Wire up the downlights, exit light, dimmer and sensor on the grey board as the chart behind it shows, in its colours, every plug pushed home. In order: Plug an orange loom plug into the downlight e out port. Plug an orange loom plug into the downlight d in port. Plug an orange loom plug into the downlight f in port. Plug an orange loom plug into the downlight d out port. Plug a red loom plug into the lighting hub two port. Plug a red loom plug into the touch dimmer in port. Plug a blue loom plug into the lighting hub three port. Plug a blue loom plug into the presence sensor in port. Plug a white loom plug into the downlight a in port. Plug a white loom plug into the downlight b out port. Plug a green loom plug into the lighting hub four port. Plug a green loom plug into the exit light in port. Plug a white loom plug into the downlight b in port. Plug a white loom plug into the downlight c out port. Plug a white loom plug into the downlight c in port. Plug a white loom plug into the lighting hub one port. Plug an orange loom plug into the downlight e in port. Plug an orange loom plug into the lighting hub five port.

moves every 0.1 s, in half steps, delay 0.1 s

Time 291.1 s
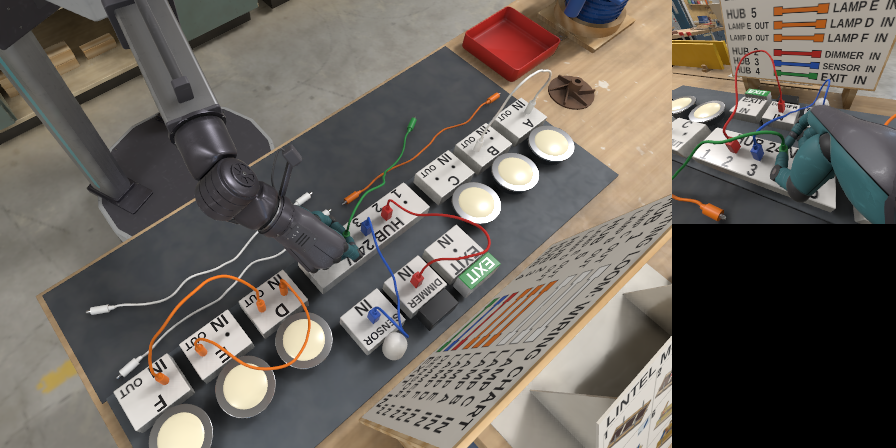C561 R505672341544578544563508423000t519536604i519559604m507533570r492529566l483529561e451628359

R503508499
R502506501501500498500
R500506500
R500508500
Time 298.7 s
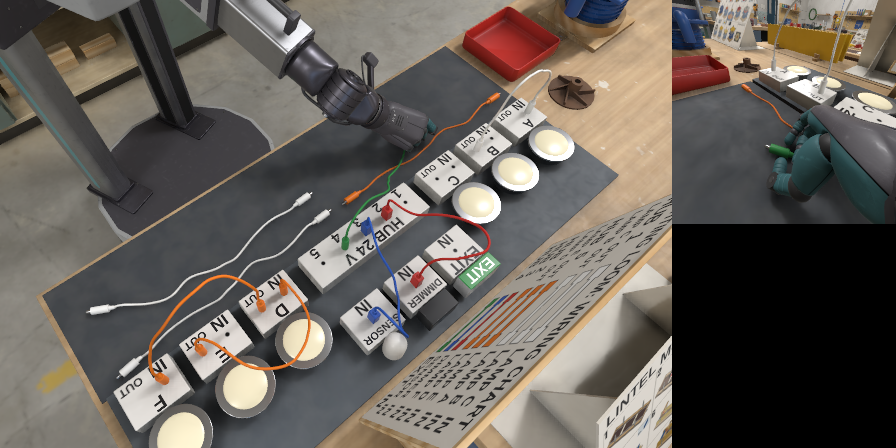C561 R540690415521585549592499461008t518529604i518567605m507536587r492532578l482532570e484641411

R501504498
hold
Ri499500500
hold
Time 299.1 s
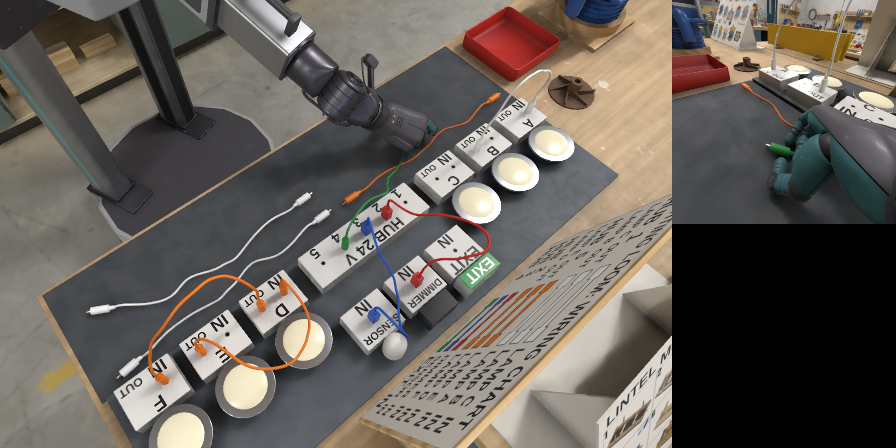C561 R540691415521585549592499461008t518529604i518566605m507536587r492532578l482532570e484641411

Rt500502500i500499500
Rt500505500i501496500
hold
Ri500496500
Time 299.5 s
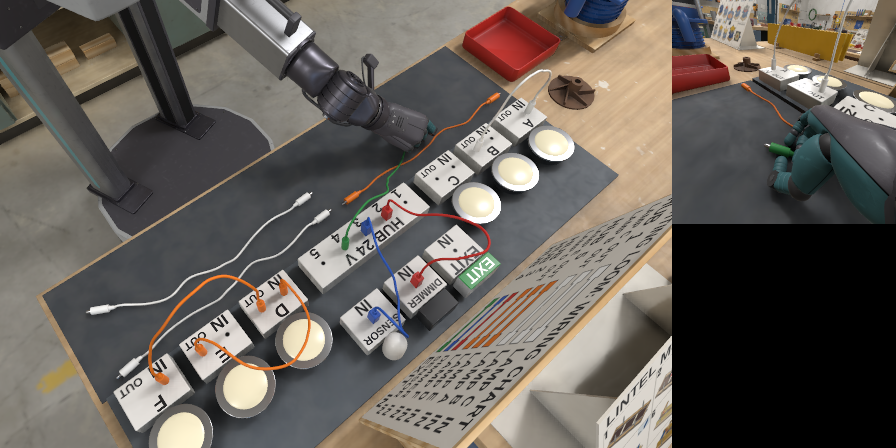C561 R540691415521585549592499461006t518530604i518565605m507536587r492532578l482532570e484641411

Rt499502500i500496499
Ri500495499
Rt499502500
Ri500500501
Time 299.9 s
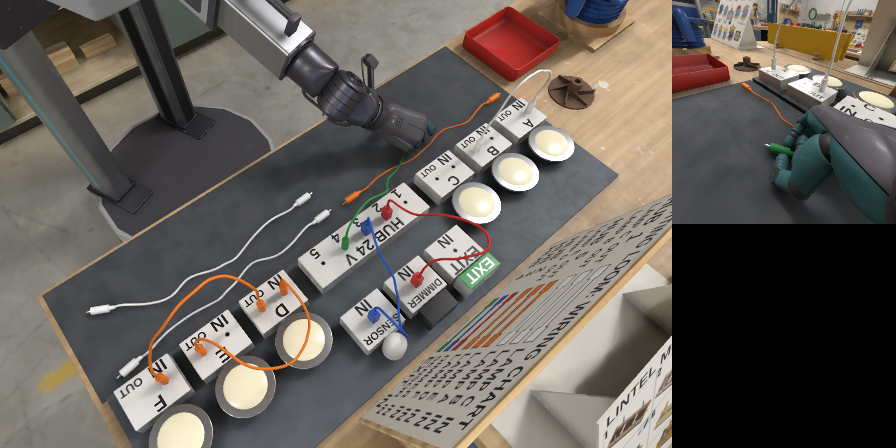C561 R540691415521585549592500461000t518534604i519559604m507536587r492532578l482532570e484641411

Rt500506497i501494496m500499498r500499498l501500499
Rt501513493i503487492m500498496r500499496l501499497
Rt501515492i503485490m500498496l502499496
Rt501510495i502490494m500498496r500499496l502499496
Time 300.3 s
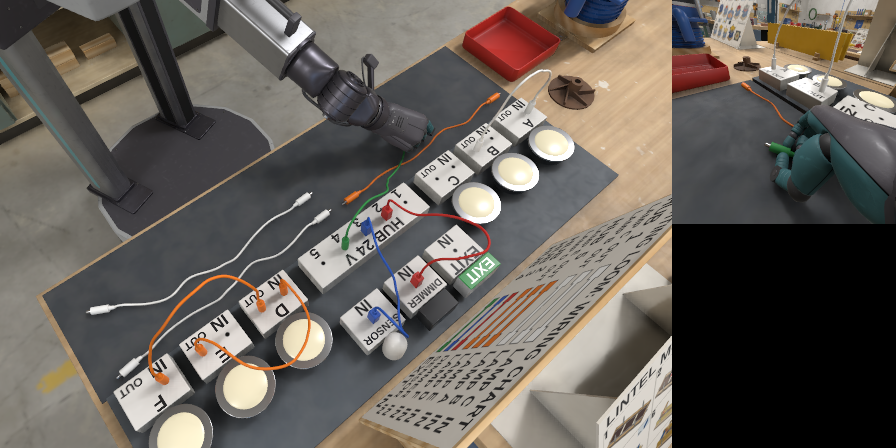C561 R540691415521585549592500461000t518536603i519558603m507535585r492531576l482532569e484641411

Rt501512494i502489494m500498496r500499496l502500496
Rt501513492i503488492m500498496r500499496l501499496
Rt501515491i503486491m500499496r500499496l501499496
Rt502517489i503484489m500499496r500499496l501499496
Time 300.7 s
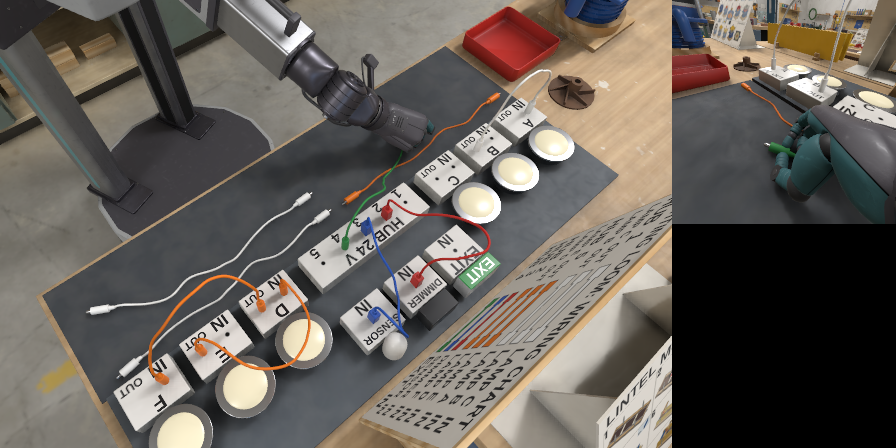C561 R540691415521585549592500461000t518536604i519557603m507533579r492530571l483530563e484641411

Rt502518488m500499496r500499496
Rm500499496r500499496
Rm500499496r499499496l500501499
hold
Rm500500497r500500497l500501499
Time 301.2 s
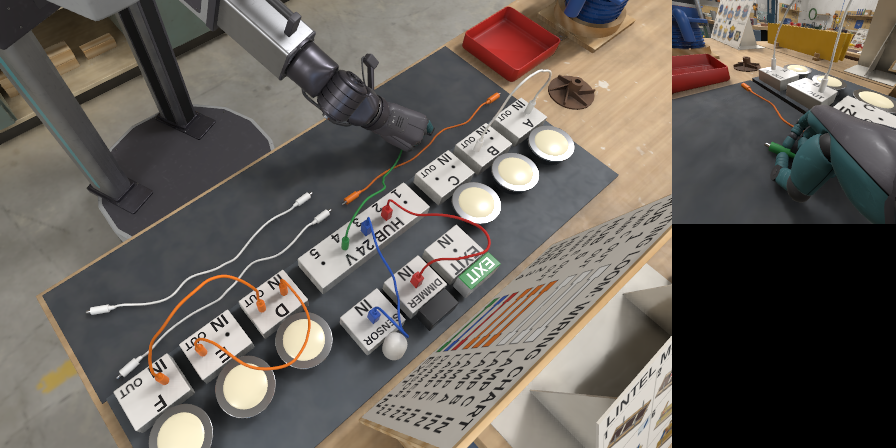C561 R540691415521585549592500461000t518536604i519556603m507531573r492528566l483530558e484641411

Rm500501498r500500497l501500505
Rl501500505
hold
Rl502500504
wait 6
R500498500
R500494500
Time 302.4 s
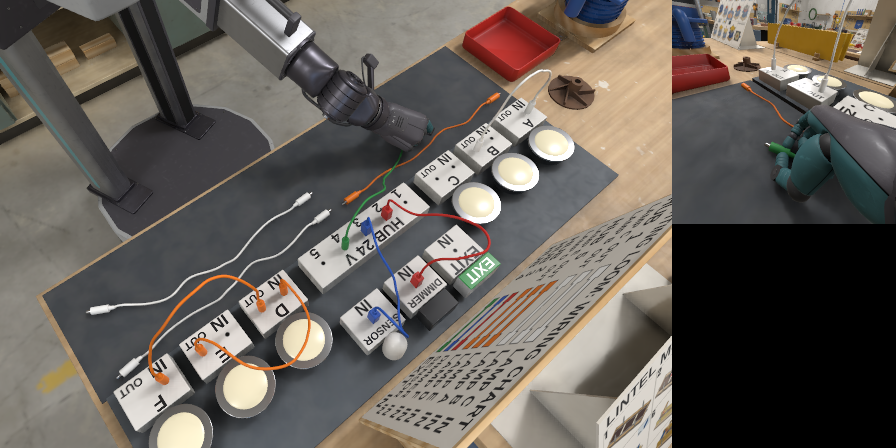C561 R540691415521585549592500461000t518536605i519557603m507532571r493528566l483529562e484641411

R501488498
R501482498
R500474500496502502500
R498464499492502505500
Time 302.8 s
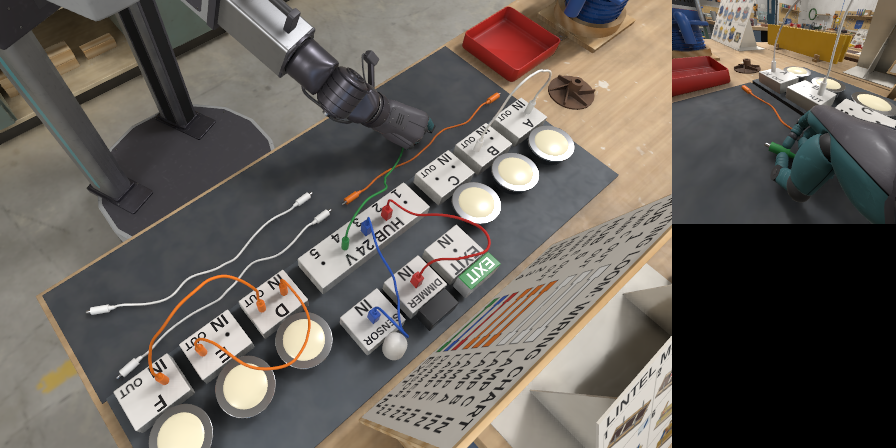C561 R540689415521585549592500461000t518536605i519556603m507532571r493528566l483529562e484639411

R494450494488502509500
R487442487481502512500
R471446475475502513500
R458458462472502515500
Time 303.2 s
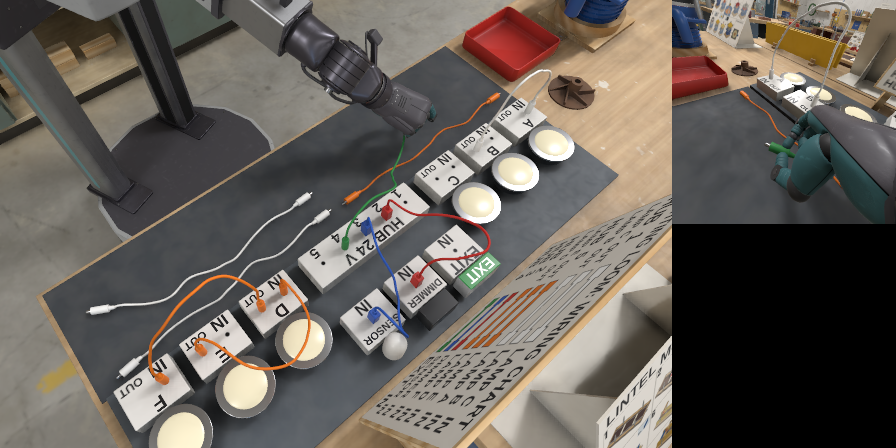C561 R538679414516590540591501460000t518536605i519556603m507532571r493528566l483529562e483628415

R447468453468504518500
R443476451468504518500
R442480450470504519500
R443480448470502519500
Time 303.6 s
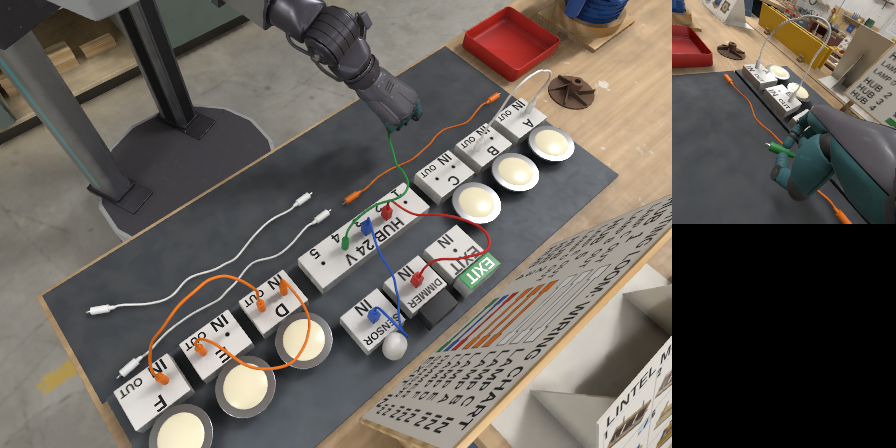C561 R527672404506598519590503457000t518536605i519556603m507532571r493528566l483529562e477617417

R453482447467502519500
R470484446467504519500
R498488442468504518500
R522492438468504518500
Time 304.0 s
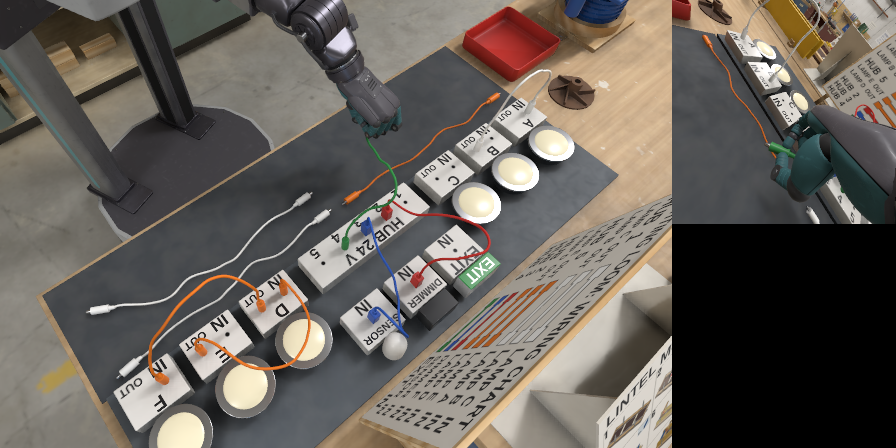C561 R517668394494600499589505454000t518536605i519556603m507532571r493528566l483529562e474612418

R537494436467504519500
R546494437468502518500
R550496434468502518500
R550496434468504518500
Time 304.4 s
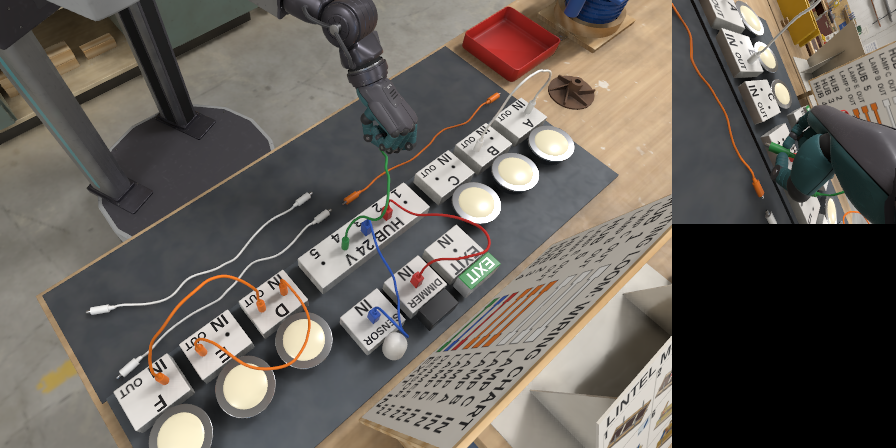C561 R522665378479594473587505450000t518536605i519556603m507532571r493528566l483529562e486612415

R552496435468504518500
R549498436468502518500
R550498434468502518500
R551498433466502517500
